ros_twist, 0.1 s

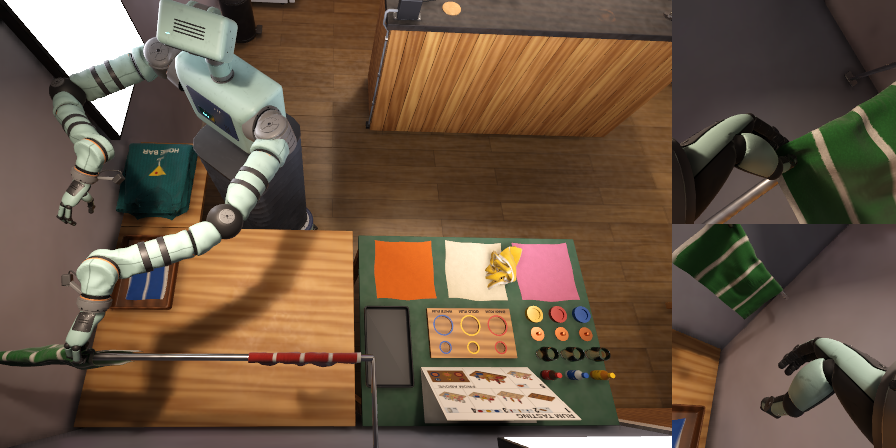R 548 -64 503, 38 3 -93, 92 7 38, 44, tips 12 11 104, 18 68 105, 3 68 105. L 752 282 597, 54 10 -84, -68 -53 -50, 0, tips 14 -36 102, 18 -47 104, 4 -48 105. Base. Camera 452 727 1495, -32 -19 -93, -61 79 4

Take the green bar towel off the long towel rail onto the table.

right_twist: {linear: {x: 0.000, y: 0.000, z: 0.000}, angular: {x: 0.00, y: 0.00, z: 0.00}}
right_gripper: {position: 0.044}
right_thumb: {thumb_x: 0.000, thumb_y: 0.000, thumb_z: 0.000}
right_index: {index_x: 0.000, index_y: 0.000, index_z: 0.000}
right_middle: {middle_x: 0.000, middle_y: 0.000, middle_z: 0.000}
left_twist: {linear: {x: -0.001, y: 0.001, z: 0.010}, angular: {x: 0.00, y: 0.00, z: 0.00}}
left_gripper: {position: 0.000}
left_thumb: {thumb_x: 0.001, thumb_y: -0.010, thumb_z: -0.005}
left_index: {index_x: 0.000, index_y: 0.000, index_z: 0.000}
left_middle: {middle_x: 0.000, middle_y: 0.000, middle_z: 0.000}
cmd_vel: {linear: {x: 0.000, y: 0.000}, angular: {z: 0.00}}
